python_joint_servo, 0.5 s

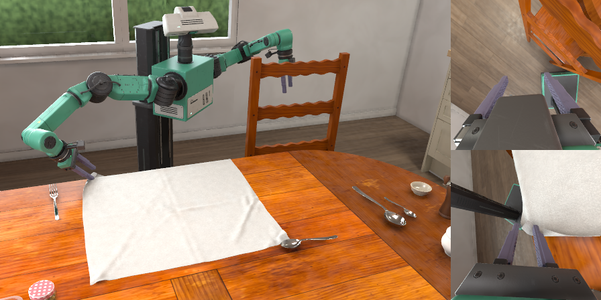R joints 68 134 -122 52 -38 106 -116, -32 -523 772, 18 63 -75, 37 -75 -54, 30. L joints 104 82 -75 124 100 -108 42, 404 330 916, 17 4 -99, 0 -100 -4, 80. Torso joints 570. Camera 937 -1568 1552, -36 82 -45, 91 42 4
right.servo_j([1.183, 2.336, -2.136, 0.909, -0.660, 1.857, -2.016])
right.gripper.move(0.030)
left.servo_j([1.824, 1.438, -1.310, 2.156, 1.742, -1.881, 0.736])
left.gripper.move(0.080)
torso.move(0.570)

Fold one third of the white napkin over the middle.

right.servo_j([0.808, 2.446, -1.904, 1.220, -0.538, 1.756, -1.796])
left.servo_j([1.824, 1.437, -1.310, 2.157, 1.742, -1.882, 0.737])
